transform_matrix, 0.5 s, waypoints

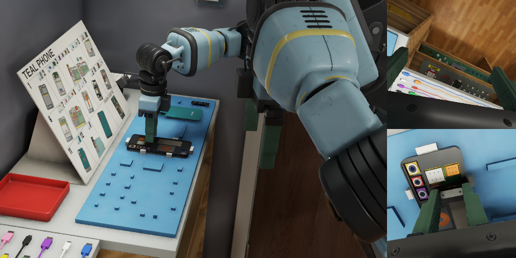R 464 -422 41, 0 1 -100, -26 -97 -1, 29. L 330 157 335, 0 0 -100, 0 100 0, 110. Base. Camera 538 923 744, -12 -88 -45, -99 10 7
right matrix: 0.966 -0.260 0.000 0.464 -0.260 -0.966 0.006 -0.422 -0.002 -0.006 -1.000 0.041; gripper: 0.029
left matrix: -1.000 0.000 0.000 0.330 0.000 1.000 -0.001 0.157 0.000 -0.001 -1.000 0.335; gripper: 0.110
base: 0.000 0.000 0.000

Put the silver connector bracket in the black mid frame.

right matrix: 0.967 -0.252 -0.036 0.464 -0.252 -0.968 0.016 -0.422 -0.039 -0.007 -0.999 0.036; gripper: 0.027
left matrix: -1.000 0.000 0.002 0.330 0.000 1.000 0.000 0.157 -0.002 0.000 -1.000 0.335
base: -0.001 0.000 0.000
